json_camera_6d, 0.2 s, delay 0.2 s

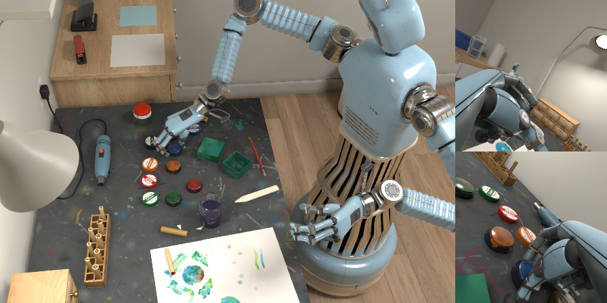R -179 -10 1627, -6 68 73, -88 30 -36, 46, tips 15 57 127, 26 120 127, 7 120 128, -10 65 58, -22 62 51. L 182 165 1207, -90 -6 43, 40 -48 78, 75, tips 16 -43 128, 26 -135 127, 6 -135 127, -9 -63 71, -21 -61 63. Camera 1216, 4 -67 -74
{"right": {"position": [-0.179, -0.010, 1.627], "rotation": [0.462, 0.667, -0.585, -0.885, 0.300, -0.357], "gripper": 0.046, "thumb": [0.015, 0.057, 0.127], "index": [0.026, 0.120, 0.127], "middle": [0.007, 0.120, 0.128], "ring": [-0.010, 0.065, 0.058], "little": [-0.022, 0.062, 0.051]}, "left": {"position": [0.182, 0.165, 1.207], "rotation": [-0.162, -0.873, -0.460, 0.403, -0.484, 0.776], "gripper": 0.075, "thumb": [0.016, -0.043, 0.128], "index": [0.026, -0.135, 0.127], "middle": [0.006, -0.135, 0.127], "ring": [-0.009, -0.063, 0.071], "little": [-0.021, -0.061, 0.063]}}

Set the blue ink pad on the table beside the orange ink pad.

{"right": {"position": [-0.179, -0.010, 1.628], "rotation": [0.461, 0.667, -0.585, -0.885, 0.299, -0.356], "gripper": 0.058, "thumb": [0.016, 0.050, 0.128], "index": [0.026, 0.128, 0.127], "middle": [0.007, 0.128, 0.128], "ring": [-0.010, 0.063, 0.060], "little": [-0.021, 0.061, 0.053]}, "left": {"position": [0.182, 0.165, 1.207], "rotation": [-0.161, -0.873, -0.460, 0.404, -0.484, 0.776], "gripper": 0.075, "thumb": [0.016, -0.042, 0.127], "index": [0.026, -0.135, 0.127], "middle": [0.006, -0.136, 0.127], "ring": [-0.010, -0.063, 0.071], "little": [-0.020, -0.061, 0.062]}}
